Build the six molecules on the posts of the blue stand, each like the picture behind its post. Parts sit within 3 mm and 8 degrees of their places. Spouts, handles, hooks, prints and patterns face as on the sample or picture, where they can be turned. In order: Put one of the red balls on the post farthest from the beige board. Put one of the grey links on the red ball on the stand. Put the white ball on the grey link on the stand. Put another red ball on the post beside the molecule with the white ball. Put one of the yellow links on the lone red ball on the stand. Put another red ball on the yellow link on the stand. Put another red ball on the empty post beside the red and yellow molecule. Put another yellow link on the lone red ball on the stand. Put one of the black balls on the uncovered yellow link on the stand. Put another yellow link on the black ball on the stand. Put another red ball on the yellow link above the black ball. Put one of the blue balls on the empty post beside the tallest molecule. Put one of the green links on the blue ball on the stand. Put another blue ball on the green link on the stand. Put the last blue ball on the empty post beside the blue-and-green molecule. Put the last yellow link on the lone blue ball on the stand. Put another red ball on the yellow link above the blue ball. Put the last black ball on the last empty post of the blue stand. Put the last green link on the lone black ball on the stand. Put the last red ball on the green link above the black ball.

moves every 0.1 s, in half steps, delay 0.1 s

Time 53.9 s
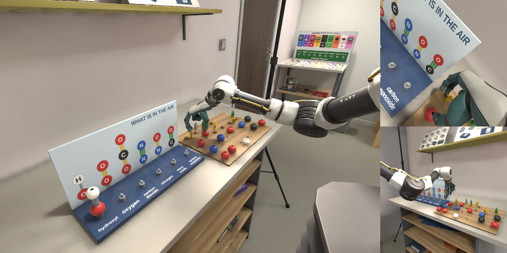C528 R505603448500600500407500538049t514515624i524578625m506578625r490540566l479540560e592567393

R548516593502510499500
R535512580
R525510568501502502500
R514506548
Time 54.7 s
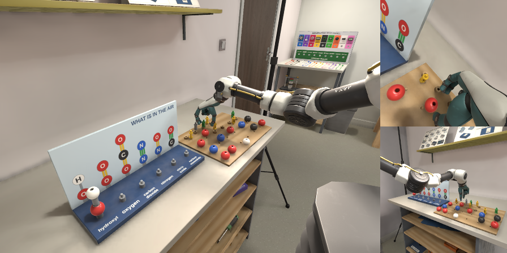C528 R514608472499600500410499543049t514515624i524578625m506578625r490540566l479540560e586560398

R502496496
hold
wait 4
R502510496
R502524496
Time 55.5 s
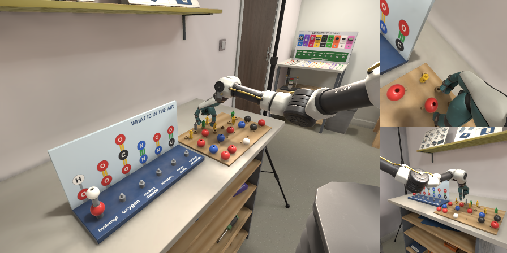C528 R514608472499600500410499543049t514515624i524578625m506578625r490540566l479540560e586560398

R501538494
R500542497
R500540497
R500534497
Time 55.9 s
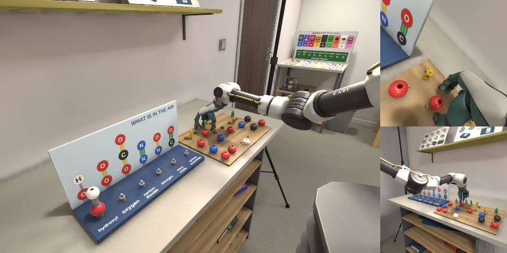C528 R514616471499600500410500543049t514515624i524578625m506578625r490540566l479540560e583562397

R502522496
R502514496
hold
hold
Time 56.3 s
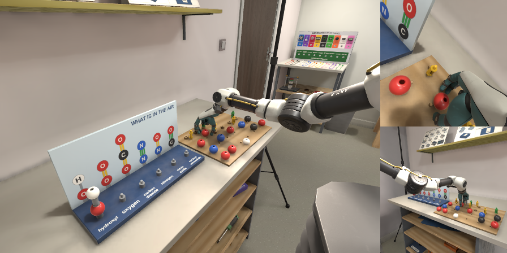C528 R514621471500600500410499543049t514515624i524578625m506578625r490540566l479540560e581563395

hold
Rt501506500i500494500m500495500
Rt501512500i500488500m500489500
Rm500489500
Rt500502500i499500500m500499500
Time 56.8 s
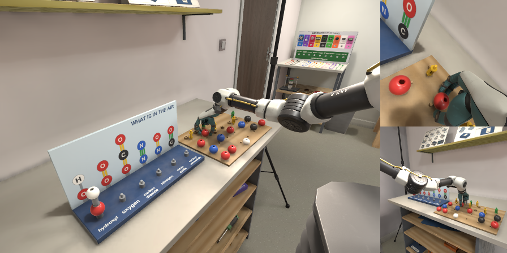C528 R514621472499600500410499543034t515522624i524571625m506571625r490540566l479540560e580563395

Rt501511498i499497499m500497499r500500498l500500499
Rt502523493i498491497m500492496r500500497l500500497
R502494496t503529490i499486496m500487495
R502482496499502498500t502527491i498485496r500500497l501501497
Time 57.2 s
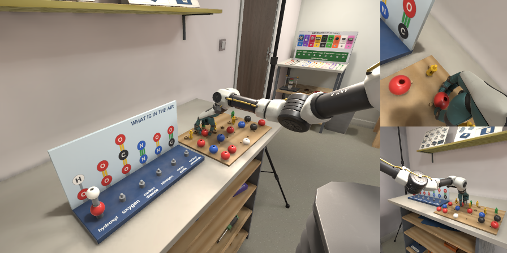C528 R514621472500600500410499544032t516524624i524571625m506571625r490540564l478540558e580563395

R501470494t502527491i498483496m500485495r500500497l501501498
R497458487t501520495i498487497m499489497l501501498
R494454474t501518495m499490497r500500497l500500498
R484454449500496500500i499488497l500500498
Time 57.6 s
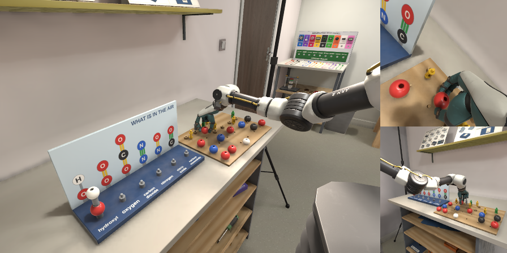C528 R514616470500600500410500544030t515525624i523570625m506570625r490540561l479541555e582563396

R473456426500492500500t501520494m500491497r500501497l500500498
R461462405500488500500
R450466396500486500500t501523493i499487497m500489497r500501498l500501498
R443474389500482500500t502526492i498486497m500488496r500501499
